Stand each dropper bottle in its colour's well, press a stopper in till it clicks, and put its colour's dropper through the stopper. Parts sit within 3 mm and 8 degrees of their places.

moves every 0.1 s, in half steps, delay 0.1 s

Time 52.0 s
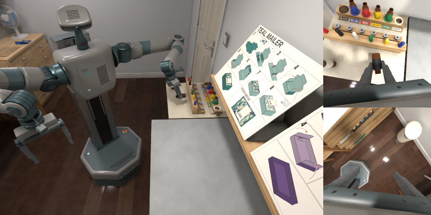C542 R386659356500600500428500431128e303575361 L534694502536593499538484409031e523626588

L528438532468470512500
L530442536466470514500
L534444538466472512500
L538448540466472512500
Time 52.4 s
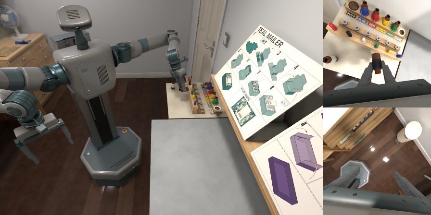C542 R386659356500600500428500431128e303575361 L539684507529595486555471422031e510623603

L540452542468472512500
L542456541468470512500e439504555
L545460543468472512500e443510547
L549464545468472512500
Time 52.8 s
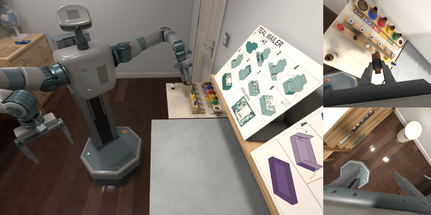C542 R386659356500600500428500431128e303574361 L546675514525593472570463439031e499623613

L551468547468472512500
L551472549468470512500
L551476549468470512500
L553482549468470512500
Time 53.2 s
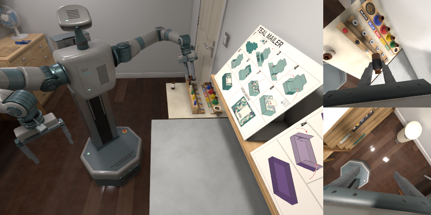C542 R386659356500600500428500431128e303574361 L555670522524588459582459461031e490624620

L555486549468472512500e464516520
L555492549468472512500e470522516
L557494551468472512500
L557500551468470512500
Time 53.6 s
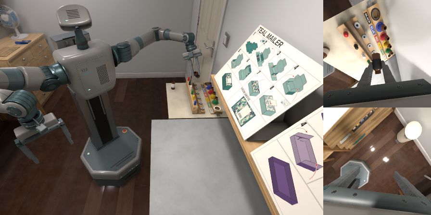C542 R386659356500600500428500431128e303574361 L565668531525580446591461484031e484627623

L557504551468470512500
L555510549468470512500
L555514547468472512500
L553520547468472512500e492526502
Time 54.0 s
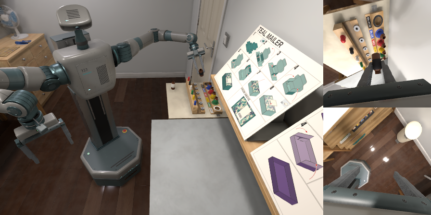C542 R386659356500600500428500431128e303574361 L575670540529571436594468507031e481630624

L553524547468470512500e494534500
L551530545468470512500e498534498
L549536543468470512500
L544542539468470512500
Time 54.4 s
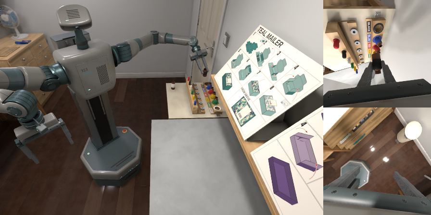C542 R386659356500600500428500431128e303574361 L585675548536560429593479529031e481636624

L542546537468470512500
L538554534470472512500
L534564532474476510500
L526570528480482508500
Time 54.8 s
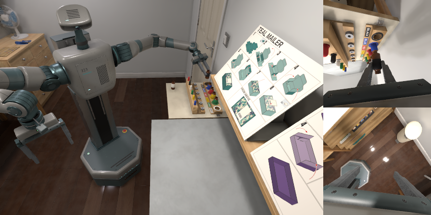C542 R386659356500600500428500431128e303574361 L593684554544549425588494547031e481643623

L518568520
L510552512
L504528506500498500500
L498508502
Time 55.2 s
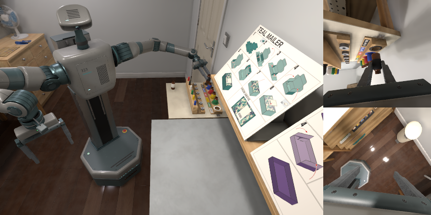C542 R386659356500600500428500431128e303574361 L596695557547545424585500553031e482649621

hold
hold
hold
hold
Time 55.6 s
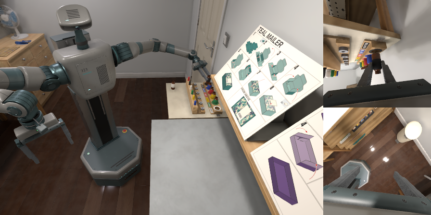C542 R386659356500600500428500431128e303574361 L596696558547545425585500553031e482649621

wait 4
L498500500
L498504502
L498512502
L498520502
L498526500
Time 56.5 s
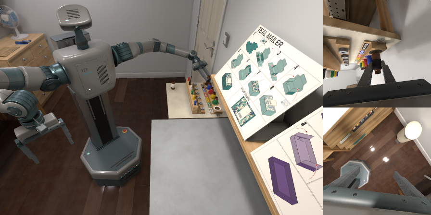C542 R386659356500600500428500431128e303574361 L596697558547545425585500553031e482650620

L498528500
L498522500
L498516500
hold
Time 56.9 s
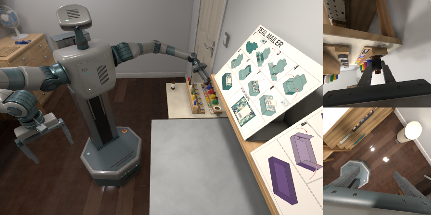C542 R386659356500600500428500431128e303574361 L596702558547545425585500553031e483652619

L498504500
hold
hold
hold
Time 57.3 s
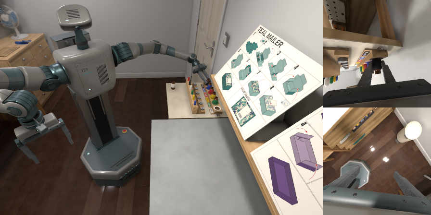C542 R386659356500600500428500431128e303574361 L596704558548545425585500553031e483652619

hold
L498498500500500500516
hold
hold
hold
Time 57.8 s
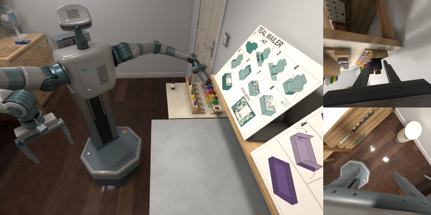C542 R386659356500600500428500431128e303574361 L597704558547545425585500553047e483652619

L496494502
L490478510502502500500
L482460518506504502500
L468442524516510504500e486450520
L452434525528516506500
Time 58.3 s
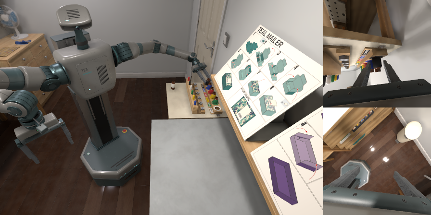C542 R386659356500600500428500431128e303574361 L595700560546547425585500552047e481648621

L436434521536520508500
L426440515538522508500
L418448507538522508500
L414454501540524510500
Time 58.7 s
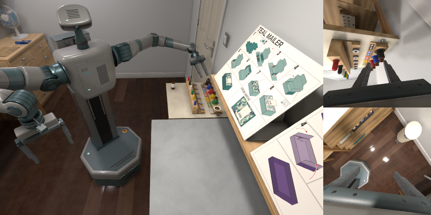C542 R386659356500600500428500431128e303574361 L584689563535564432591493541047e477634626

L408462493540524510500e480444512
L406470489540524510500e478448512
L404476487538522508500e478452508
L402482483538522510500e488452504
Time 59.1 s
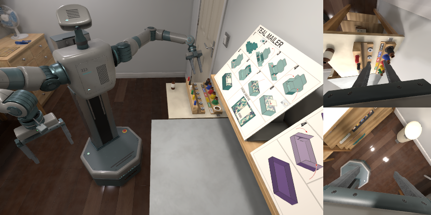C542 R386659356500600500428500431128e303574361 L569683562523581446596490526047e473624628

L402488481538524510500
L402492479538524510500
L402498479538524510500
L404502477538522510500e514468492
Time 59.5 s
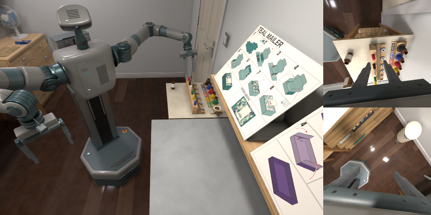C542 R386659356500600500428500431128e303574361 L552681559513593464599490510047e471616628

L404508477538522510500e520474490
L406512475538522510500e534480484
L408520477538524510500
L412526477536522510500
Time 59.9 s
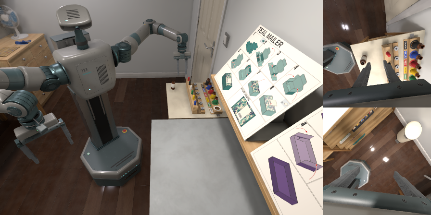C542 R386659356500600500428500431128e303574361 L535683555504599486600495495047e476611626

L424534481526514508500
L440536485
L464526490
L482514496
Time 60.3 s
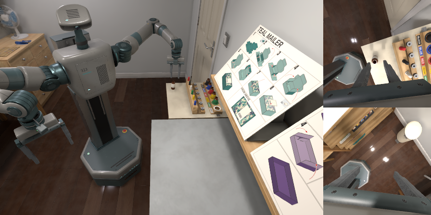C542 R386659356500600500428500431128e303574361 L523689551500600501599500487047e480610624

hold
hold
hold
hold
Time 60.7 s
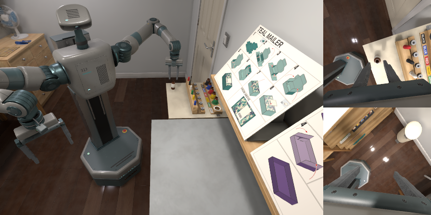C542 R386659356500600500428500431128e303574361 L522690551500600500599500487047e480610624

hold
hold
L500500502
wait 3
L498524502
L498548502e508510498
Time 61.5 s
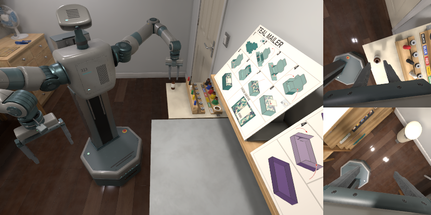C542 R386659356500600500428500431128e303574361 L522690551500600500599500487047e481610624

L498570502
L500572500
L500552500
L498528502
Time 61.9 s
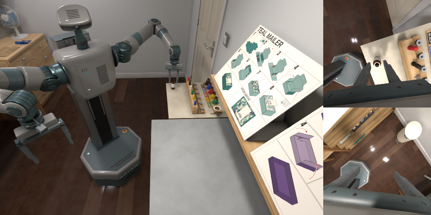C542 R386659356500600500428500431128e303574361 L522702551499600500599501487047e483611622

hold
hold
L498498500
L498498500500502500460
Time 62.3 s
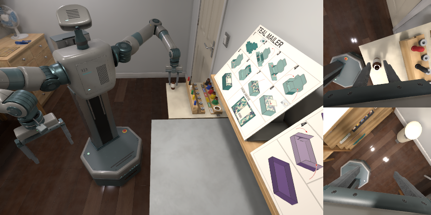C542 R386659356500600500428500431128e303574361 L522704551500600500599500487047e484611622

L498498500500502500460
L498498500500500500464
hold
L500494500500502498500
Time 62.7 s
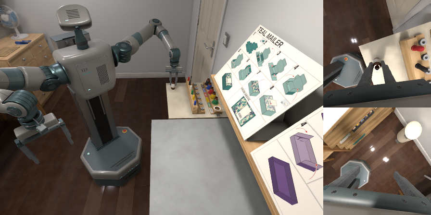C542 R386659356500600500428500431128e303574361 L522704551500600500599500486031e484611622

L504472496500514498500
L512446488500528500500
L528424474500538500500
L544414461500542500500e542516478
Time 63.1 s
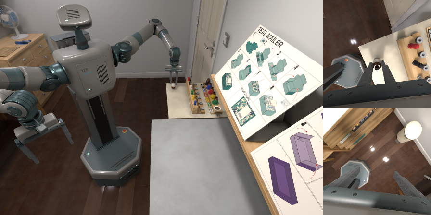C542 R386659356500600500428500431128e303574361 L523699550500600500597500476031e484611622

L557412445500542500500e566526463
L569414437500540500500e581532451
L579420427500540500500e595532437
L585430421500542500500e603534423
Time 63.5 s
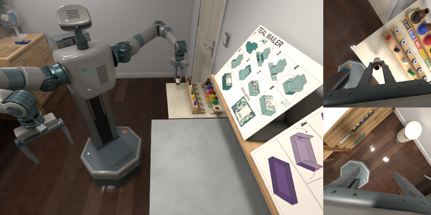C542 R386659356500600500428500431128e303574361 L534684540500600500588500453031e497616614

L589444415500542500500
L593458413500542498500
L597476411500540498500
L599492409500540498500
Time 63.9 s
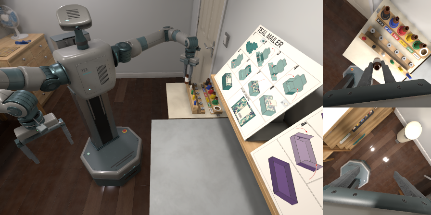C542 R386659356500600500428500431128e303574361 L550675526499600500573501432031e515622598

L599508409500540498500
L599520409500542498500
L599528411500542496500
L597534411500542496500
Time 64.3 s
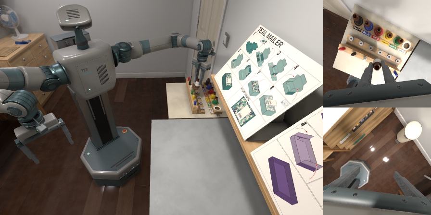C542 R386659356500600500428500431128e303574361 L568676509498600500554501416031e528628579

L595538415500540496500e551522385
L591542417500540496500
L585542423500540496500
L577542429500542496500
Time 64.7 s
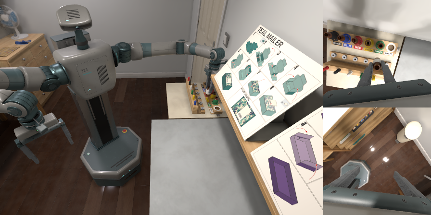C542 R386659356500600500428500431128e302574361 L585683494499600500531501405031e536631559

L567542441500542496500
L557540451500540496500
L538536470500526496500
L522530484
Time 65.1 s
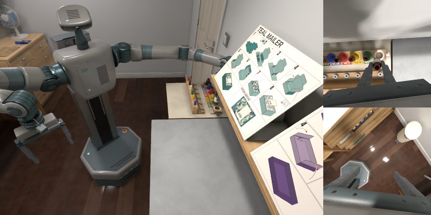C542 R386659356500600500428500431128e302574361 L596690483499600500507500400031e539634544

L508522496500504498500
L502514502
L500508502
hold
